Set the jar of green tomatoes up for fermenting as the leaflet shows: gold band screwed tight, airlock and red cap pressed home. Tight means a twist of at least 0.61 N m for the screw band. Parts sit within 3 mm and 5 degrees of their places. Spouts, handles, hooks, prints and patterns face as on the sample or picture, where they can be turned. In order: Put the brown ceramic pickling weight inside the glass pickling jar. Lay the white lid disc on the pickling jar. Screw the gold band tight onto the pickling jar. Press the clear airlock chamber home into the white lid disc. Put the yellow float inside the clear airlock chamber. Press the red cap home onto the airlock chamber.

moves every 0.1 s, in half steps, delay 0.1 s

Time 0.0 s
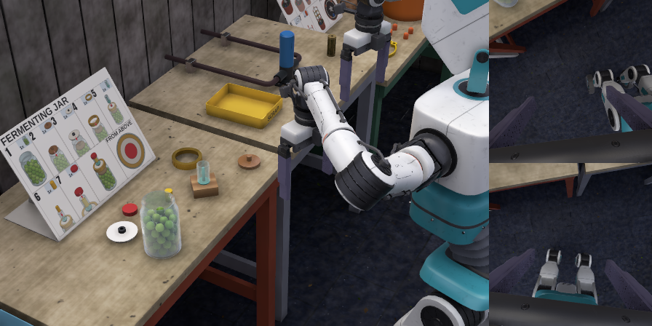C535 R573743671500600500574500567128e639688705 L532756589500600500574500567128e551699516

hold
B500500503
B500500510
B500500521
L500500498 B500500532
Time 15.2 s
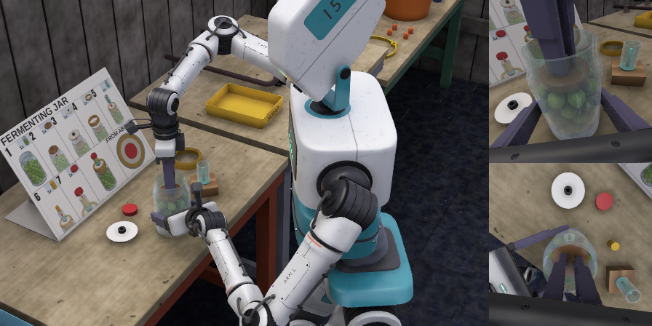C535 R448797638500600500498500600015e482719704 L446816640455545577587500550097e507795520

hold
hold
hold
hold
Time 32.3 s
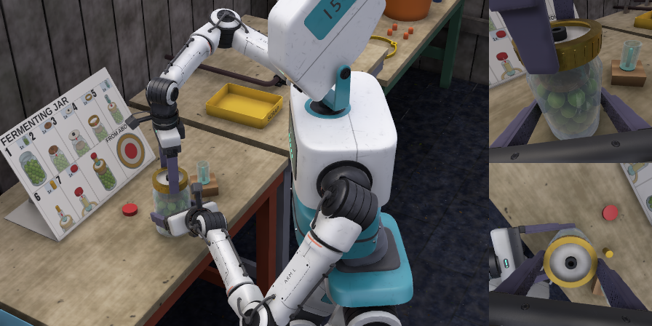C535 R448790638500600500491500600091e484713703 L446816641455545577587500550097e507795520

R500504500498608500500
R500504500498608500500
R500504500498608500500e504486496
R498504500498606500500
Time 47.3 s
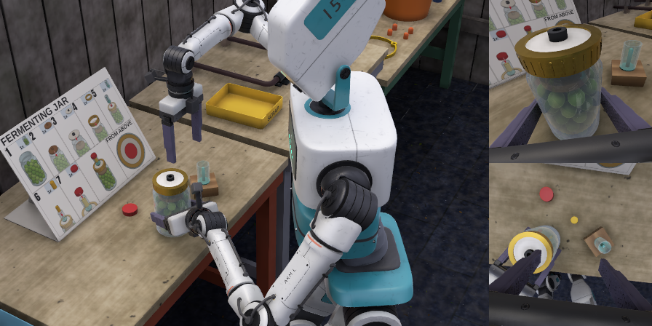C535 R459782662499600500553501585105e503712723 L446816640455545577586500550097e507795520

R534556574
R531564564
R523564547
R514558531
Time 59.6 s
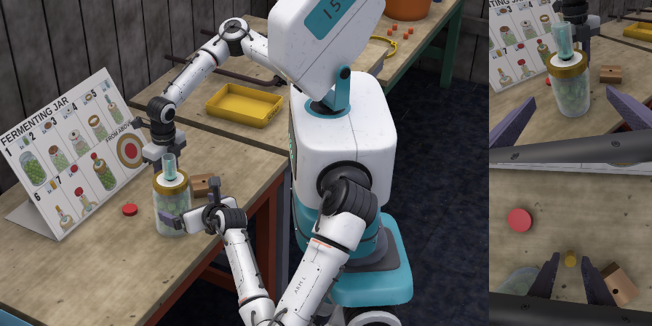C535 R442821666500600500559500580021e491727717 L459796619455545577586500550128e512787499

hold
hold
R500500500500500500495
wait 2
R500484500
R500462498
R500434498
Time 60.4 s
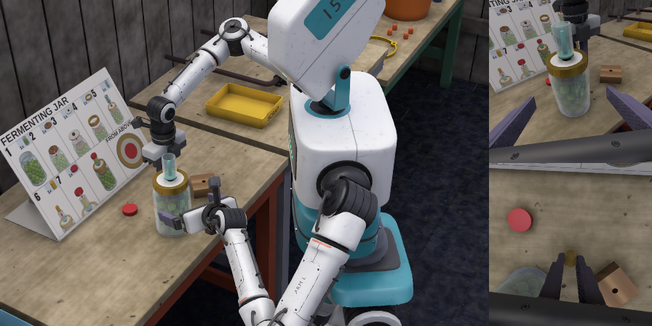C535 R442819666500600500559500580021e492725717 L459796619455545577586500550128e512787499

R502412496
R504402492e512458501
R503398490e508452494
R503398484
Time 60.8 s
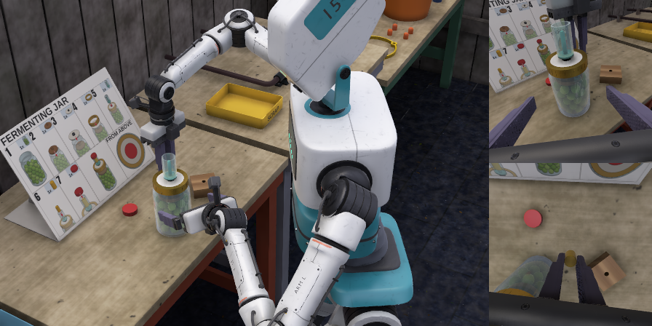C535 R442799665499600500559501580021e495716718 L459796619455545577587500550128e512787499

R503400480
R505402474
R506402468
R508406458e492454468
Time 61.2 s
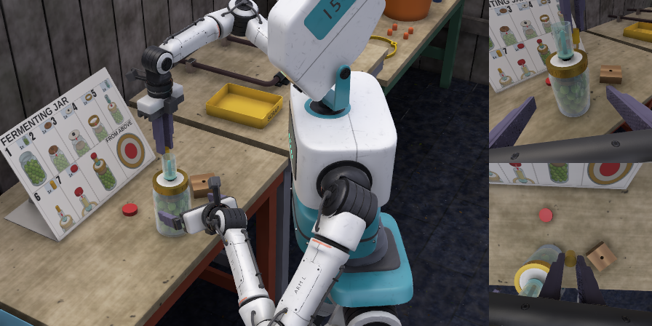C535 R443776660500600500559500580021e495708714 L459796619455545577586500550128e512787499

R511414449e490452462
R513426437e486458457
R514444431e483464453
R513476435
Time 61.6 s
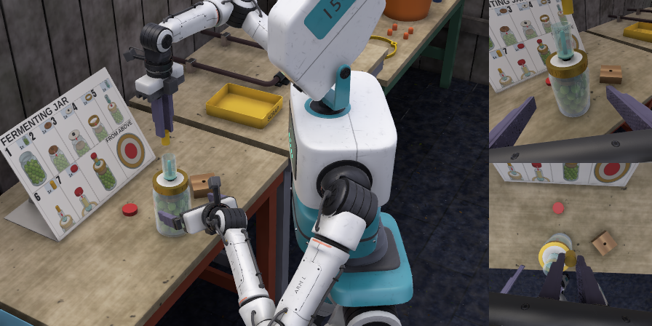C535 R446758648500600500559500580021e492699705 L459796619455545577586500550128e512787499

R511506447
R506520470
R501522488
R500514498
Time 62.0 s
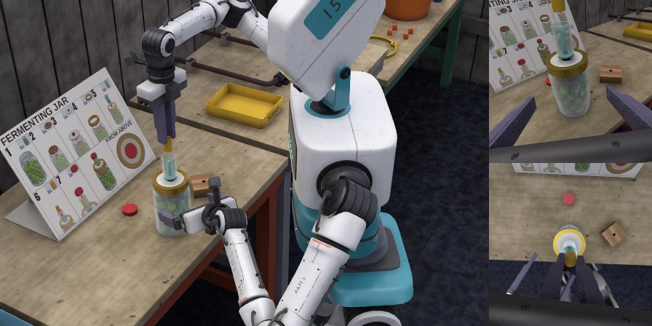C535 R448759638500600500559500580021e489698701 L459796619455545577586500550128e512787499

hold
R500500500
hold
R500502500
R500510500
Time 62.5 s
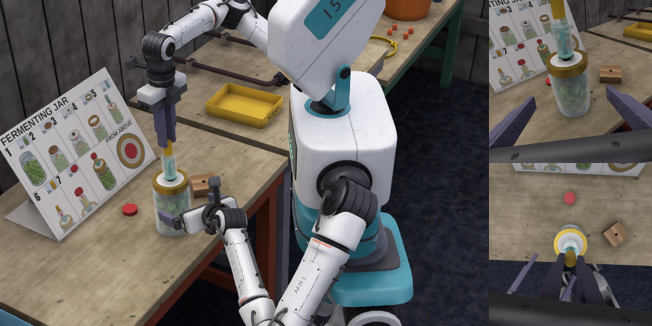C535 R448760638500600500559500580021e489699701 L459796619455545577587500550128e512787499

R500520502
R498528502
R498532500
R500530500
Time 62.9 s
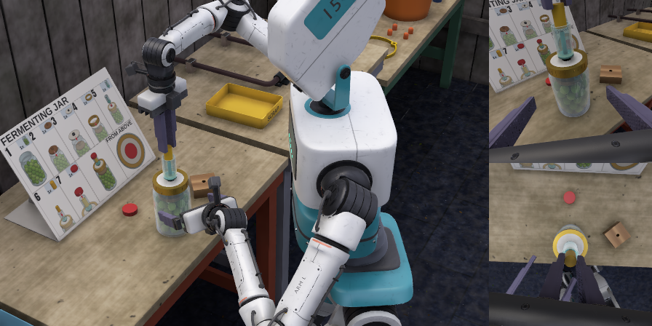C535 R448766638500600500559500580021e488701702 L459796619455545577586500550128e512787499

R502524500
R500516500
R498510500
hold
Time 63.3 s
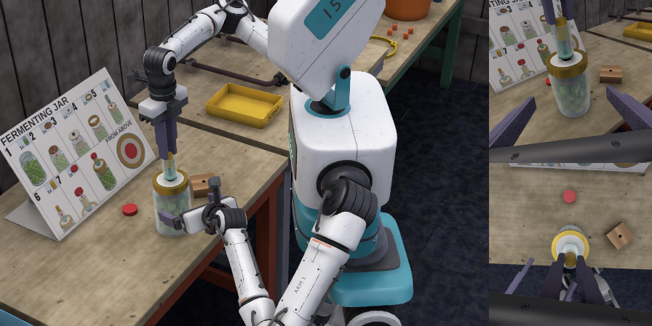C535 R448770638500600500559500580021e487703702 L459796619455545577586500550128e512787499

hold
R502500500
hold
R500500500500500500510
R500500500500500500509
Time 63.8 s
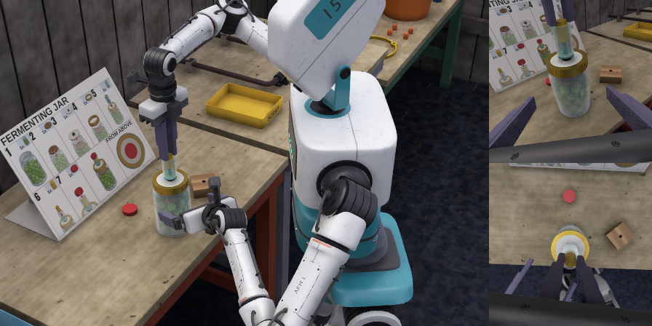C535 R448770638500600500559500580021e487703702 L459796619455545577586500550128e512787499

R500500500
hold
hold
hold
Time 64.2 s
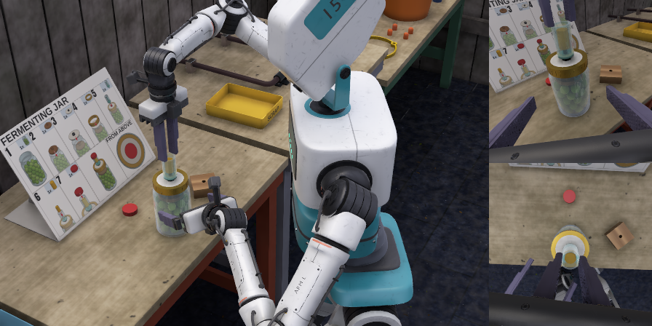C535 R448770638500600500559500580030e487703702 L459796619455545577586500550128e512787499

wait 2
R496488502500500500533
R490476505e506486496
R469480516
R443496529500502500500
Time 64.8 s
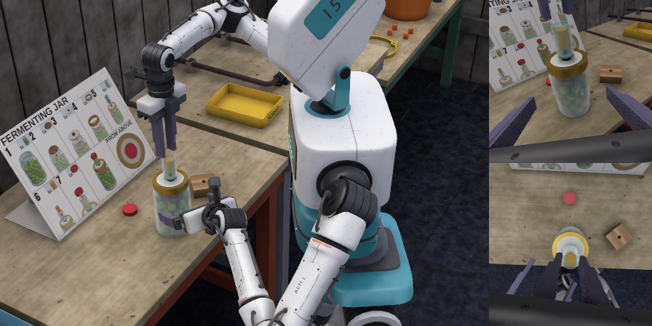C535 R445767640500600500559500580049e488701701 L459796619455545577586500550128e512787499

R430522536500506500500 L500500500
R426544538500508500500
R432562534500508500500
R439574529500508502500e479532489
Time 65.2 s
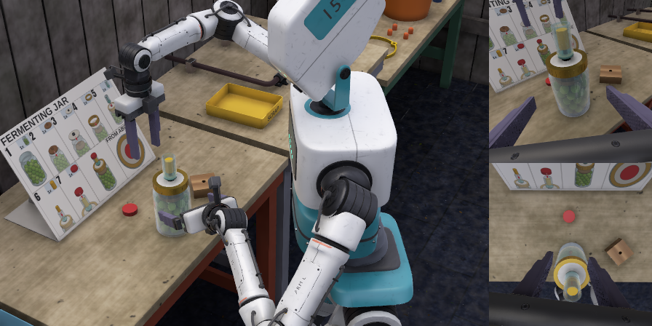C535 R429775648501600499564500577063e483708699 L459796619455545577586500550128e512787499

R449582527502508502500
R457586522502508502500
R467592516500510502500
R473594513500510502500
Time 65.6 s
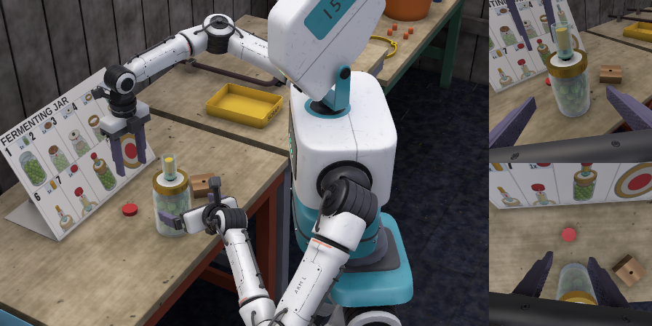C535 R419795652501600500569500573063e479717697 L459796619455545577586500550128e512787499

R479596511500508502500e485542489
R484594507500506502500
R490580503500504502500
R496564502
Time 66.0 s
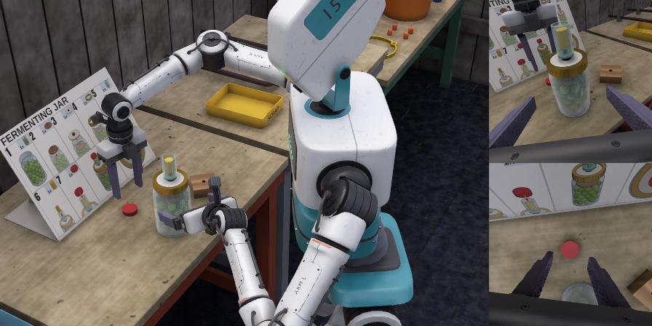C535 R416815654500600500572500569063e476727694 L459796619455545577586500550128e512787499

R498544500
R500526500
R500512500
hold
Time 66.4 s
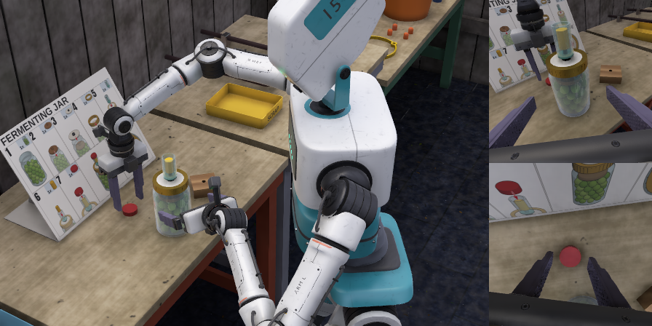C535 R416822654500600500572500569063e475731694 L459796619455545577586500550128e512787499

hold
hold
R500514500
R500528500
R500530498
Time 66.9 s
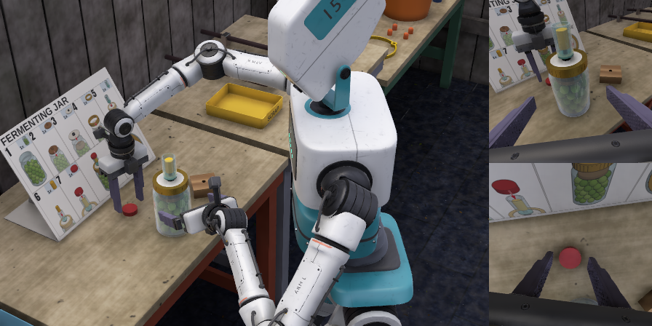C535 R416825654500600500572500569063e475733693 L459796619455545577586500550128e512787499

R500524500
R500514500500502500500
Re498498498
hold
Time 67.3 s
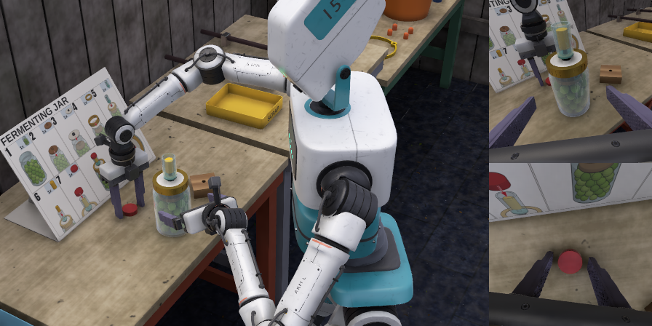C535 R416828654500600500573500568063e475734693 L459796619455545577586500550128e512787499

hold
R500500500500500500470
hold
hold
hold
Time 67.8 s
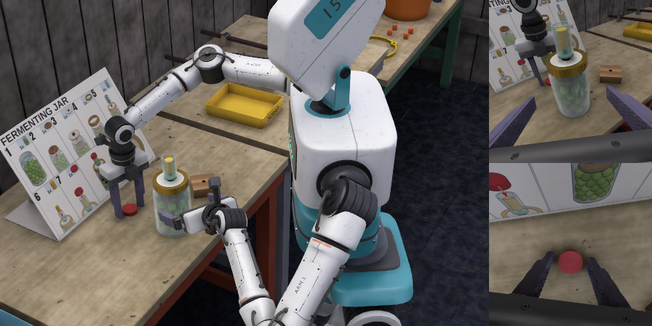C535 R416828654500600500573500568048e475734692 L459796619455545577586500550128e512787499

hold
hold
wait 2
R500486496
R497472486
